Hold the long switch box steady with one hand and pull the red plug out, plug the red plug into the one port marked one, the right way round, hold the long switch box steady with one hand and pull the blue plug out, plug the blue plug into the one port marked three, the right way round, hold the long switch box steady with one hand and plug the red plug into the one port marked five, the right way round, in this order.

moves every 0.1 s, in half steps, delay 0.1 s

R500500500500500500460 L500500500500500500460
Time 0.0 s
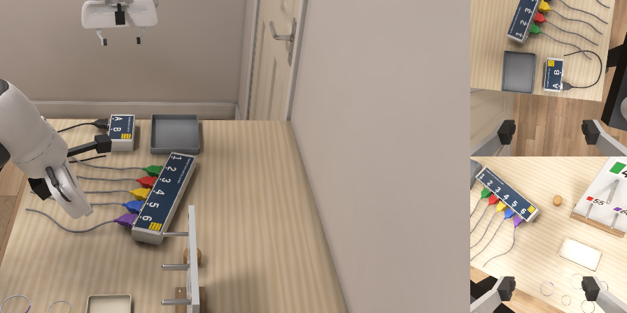C535 R441677467537589525549504413080e318600413 L435673622509595469402503480080e316591627

R501502508500502500460 L505502495500504502460
R501506522500506500460 L514506484498508502460
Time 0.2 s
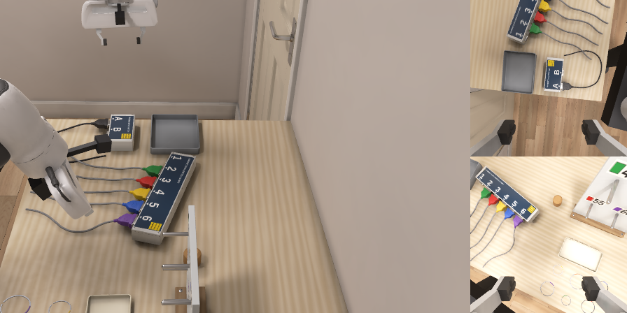C535 R441677467538589525549504413080e318600413 L435673622509595469402502481080e316591627

R501514544498512500500 L528516469496514503460
R500518566498516500500 L538524454493522507460
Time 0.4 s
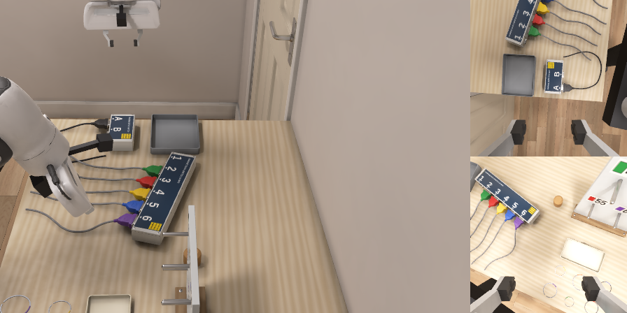C535 R441678470538589523546504411080e319599415 L437674619506594467401501485044e318591627

R503526585498518500500 L550530440493526507500
R504530595498518498500 L557534431491526507500
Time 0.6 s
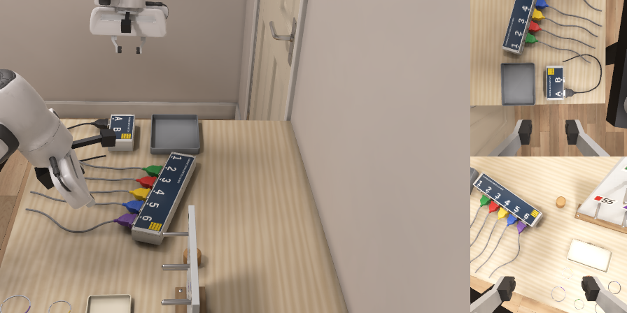C535 R441680479540590520539503408069e321596422 L442677614500593464400498494040e325591628

R504532599498518498477 L560536425489526507500
R504532599498518498500 L562538427489524505500
